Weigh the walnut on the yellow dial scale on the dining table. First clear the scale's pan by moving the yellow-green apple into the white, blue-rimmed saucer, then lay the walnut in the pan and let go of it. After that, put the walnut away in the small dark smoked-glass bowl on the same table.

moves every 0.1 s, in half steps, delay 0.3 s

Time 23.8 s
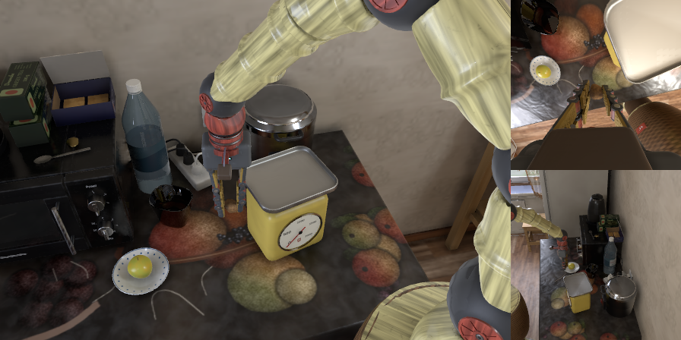C543 R485675426500600500600500503026e541536367

R585504576501506497500
R578518570501506497500
R569530561
R549540541502502499500
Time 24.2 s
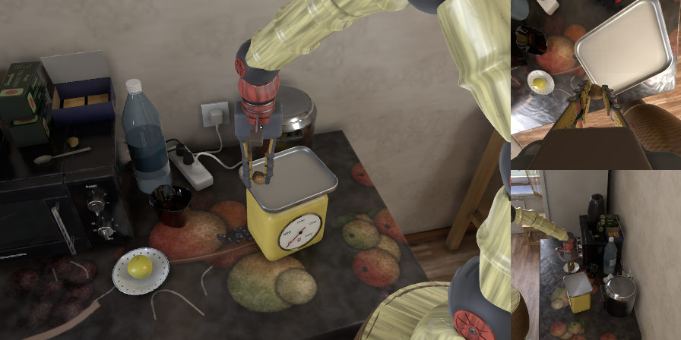C543 R501671440500600499600500498025e547536373

R529542524504502498500
R512536508
R503524501
R500512496
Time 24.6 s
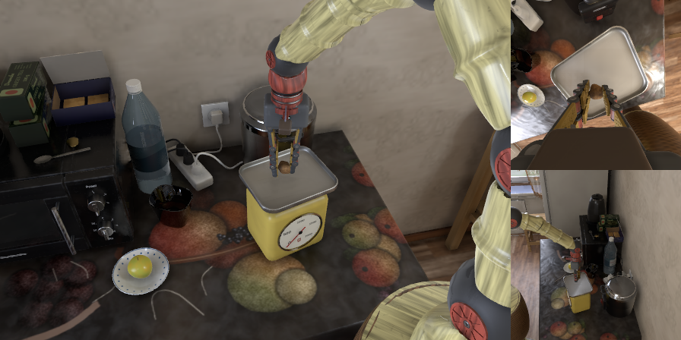C543 R514678451500600499600500495025e549540381

R501502497501500502500
hold
hold
hold
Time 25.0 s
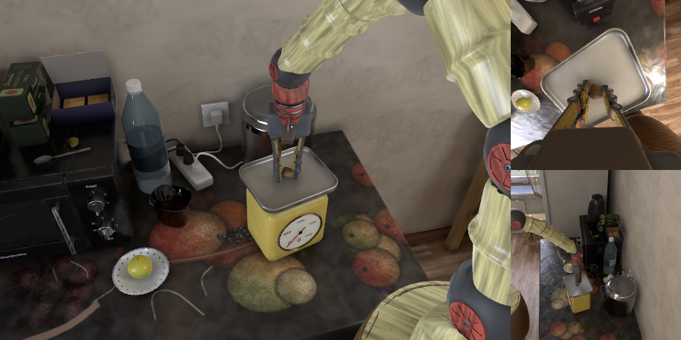C543 R514683452501600500600499495025e548542382

hold
hold
R498496496
hold
R500496496
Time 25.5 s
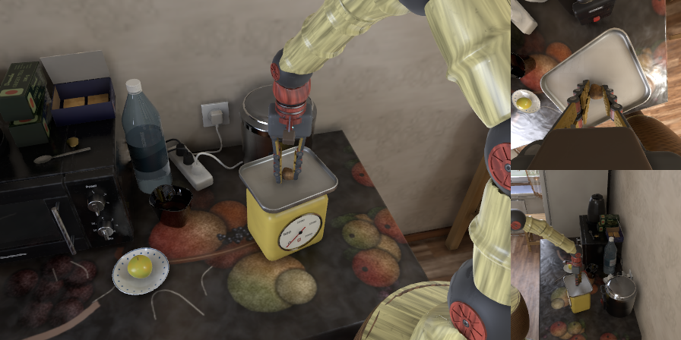C543 R514683452500600500600500495025e548542382

hold
hold
hold
R501496497500500500514
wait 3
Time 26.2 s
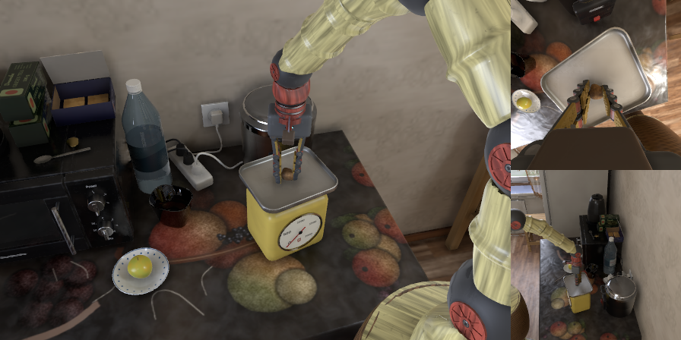C543 R514683452500600500600500495025e548542382

hold
hold
R500486496500500500505
R500470496
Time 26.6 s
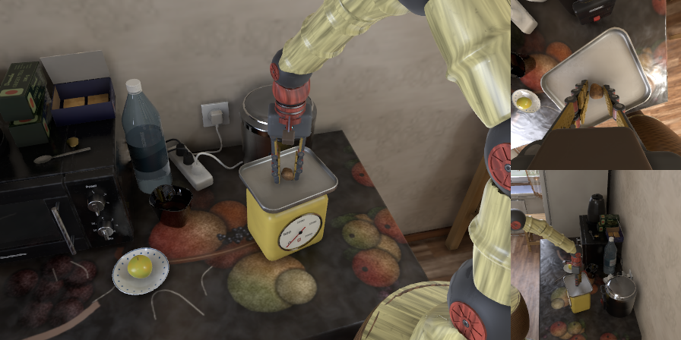C543 R514683452500600500600500495039e548542382

R499450498500500500510
R501436497
R501438497500500500508
R501450497
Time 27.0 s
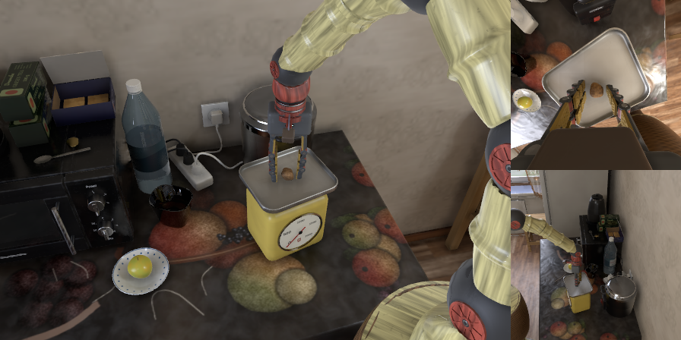C543 R514679452500600500600500495045e549539380

R501472497
R501486497
hold
R501496497
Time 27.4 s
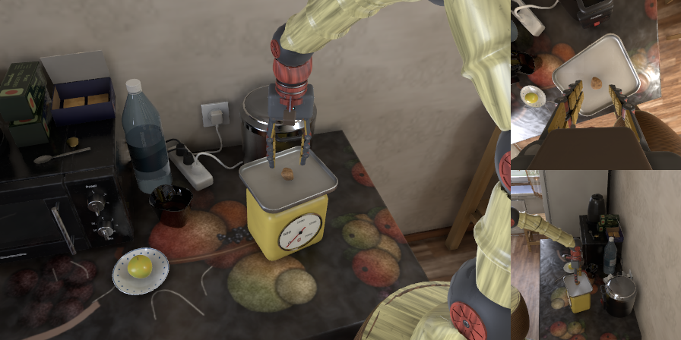C543 R514669452500600500600500495056e551536376

hold
hold
hold
hold
hold
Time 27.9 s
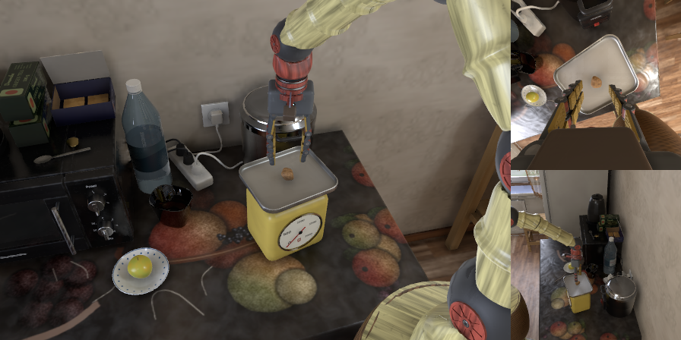C543 R514668452500600500600500495056e551536376

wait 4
R501516497500500500497
R501536497
R501556497
R499558498502500499463
R500550496
R500532496
